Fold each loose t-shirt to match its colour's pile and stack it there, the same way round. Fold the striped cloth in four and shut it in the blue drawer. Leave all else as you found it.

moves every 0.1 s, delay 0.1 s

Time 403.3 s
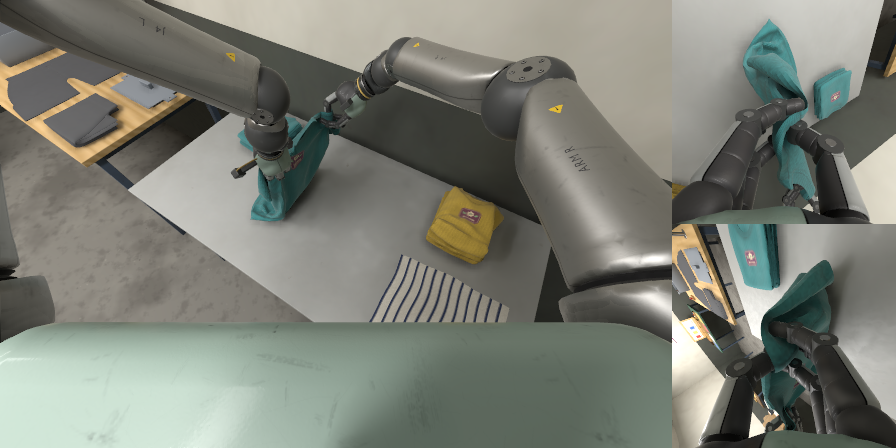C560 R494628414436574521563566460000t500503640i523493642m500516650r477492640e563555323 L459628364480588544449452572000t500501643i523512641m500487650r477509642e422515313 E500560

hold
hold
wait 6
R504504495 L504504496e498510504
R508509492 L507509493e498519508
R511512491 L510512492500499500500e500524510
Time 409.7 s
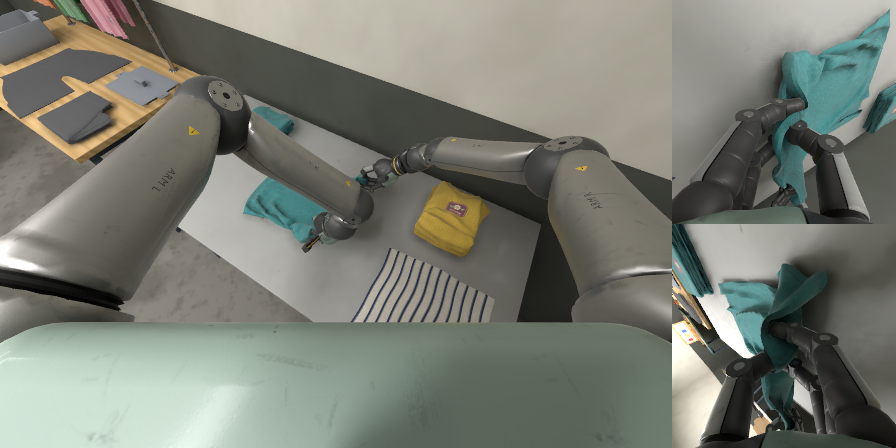C560 R524677392436573522562567458000t500503640i523493642m500516650r477492640e590577313 L490676342475588541442453566000t500501642i523512641m500487650r477509642e459559322 E500560

hold
hold
hold
hold
R502502496 L502503497
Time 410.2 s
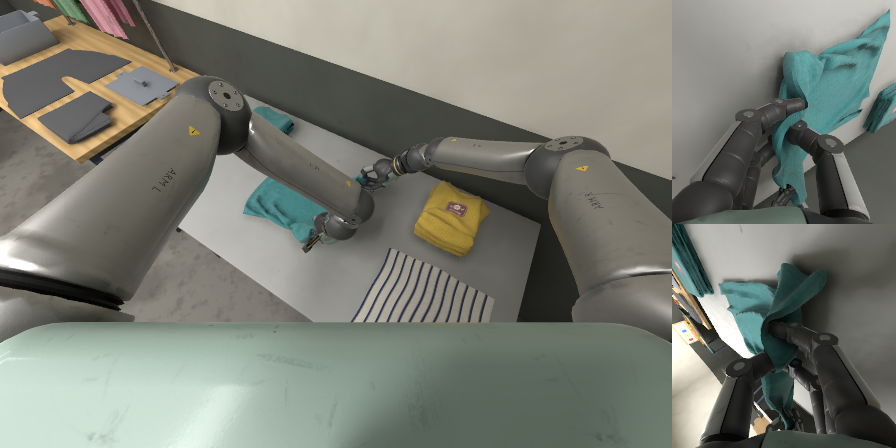C560 R524676392436573522562567458000t500503640i523493642m500516650r477492640e590577314 L490676342475588541442453566000t500501642i523512641m500487650r477509642e459559322 E500560

R505505494501501499500 L505506495500499500500
R507508493 L507508493
R509509493500501499500 L509510493500498500500e505517497
R510510492500501498500 L510512492500498500500e504523496
R510511492501501498500 L509513492499498501500e506521495
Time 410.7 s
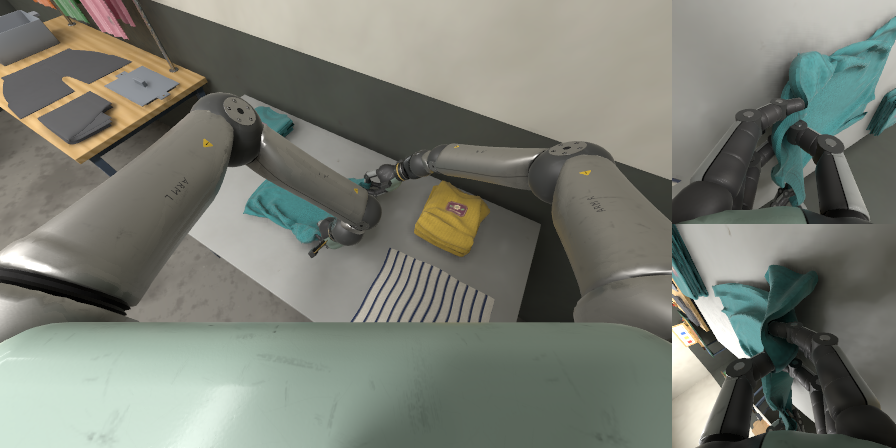C560 R529681389437574524562566458000t500503640i523493642m500516650r477492640e593579312 L494681339474588540440453565000t500501642i523512641m500487650r477509642e462567321 E500560

R509512491501501499500 L510513492499498501500e511516494
R510512490501502499500 L511513491500498500500
R511511490501502498500 L511513491500498500500
R510511491 L510512492500498500500e510518492
R509511492500501499500 L509512492500498500500e505521492
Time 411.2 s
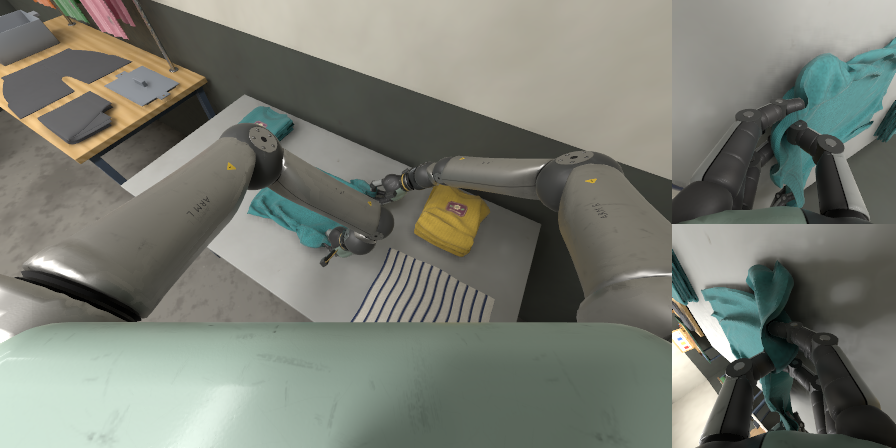C560 R534688385440575526563565457000t500503640i523493642m500516650r477492640e596582309 L500689335471588538438453563000t500501642i523512641m500487650r477509642e468576317 E500560

R508510493501501499500 L508511493e506519492
R507508494501501499500 L507509494500499500500
R506506494500501499500 L506507494
R503503496 L503504496500499500500
hold
